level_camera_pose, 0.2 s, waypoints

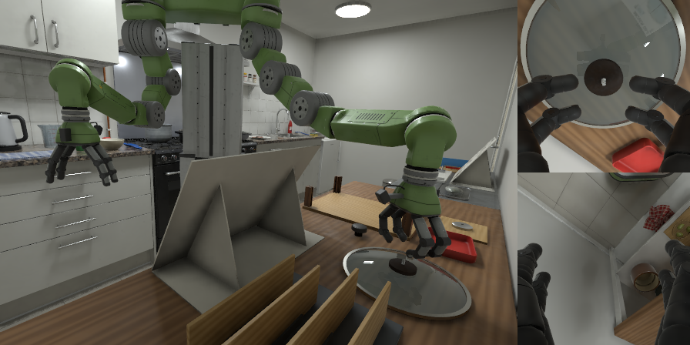R -461 190 674, 0 100 0, 100 0 -2, 126, tips 18 -74 147, 18 74 147, -18 74 147, -18 -74 147. L 327 270 508, 0 100 1, -19 -1 98, 48, tips 18 32 131, 18 -32 130, -18 -32 131, -18 32 130. Base. Camera 1192, 1 22 97, 100 -4 0
R385548419500600500600500498126t500500500i500500500m500500500r500500500 L582568377500600501481499598048t500500500i500500500m500500500r500500500 B500500500

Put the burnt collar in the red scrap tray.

L582568377500600500479500598047 B500500499
